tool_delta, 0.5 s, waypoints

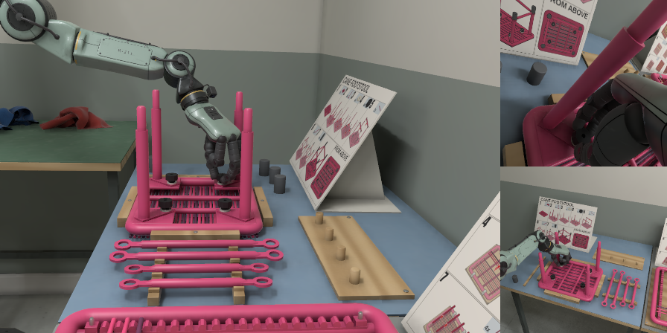R -54 317 1085, 0 100 0, 76 0 -65, 15, tips 13 40 148, 31 73 149, 7 76 150, -13 49 73. Base. Camera 372, 1 27 96, 100 -3 0

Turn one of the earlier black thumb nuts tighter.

R500500499500499553485t516537484i497487494m500480491r500502495 B500500500
